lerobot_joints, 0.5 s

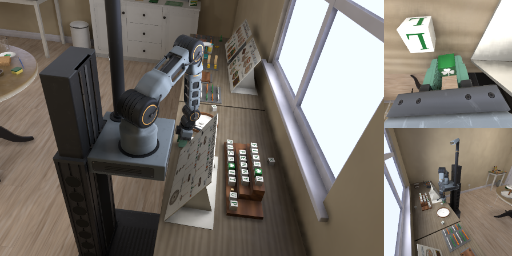R joints -58 56 118 27 15 18, 213 288 23, -17 -5 -98, 23 -97 1, 28. Torso joints 589. Base. Camera 257 -831 959, 0 80 -60, 99 7 10
{"j1.pos": -58.0, "j2.pos": 55.8, "j3.pos": 118.2, "j4.pos": 27.1, "j5.pos": 15.3, "j6.pos": 17.8, "grip.pos": 29, "t1.pos": 589.3, "forward.pos": 0.0, "left.pos": 0.0, "turn_left.pos": 0.0}

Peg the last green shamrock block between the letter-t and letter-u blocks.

{"j1.pos": -57.5, "j2.pos": 40.7, "j3.pos": 124.8, "j4.pos": 17.8, "j5.pos": 23.1, "j6.pos": 27.4, "grip.pos": 21, "t1.pos": 589.4, "forward.pos": 0.0, "left.pos": 0.0, "turn_left.pos": 0.0}
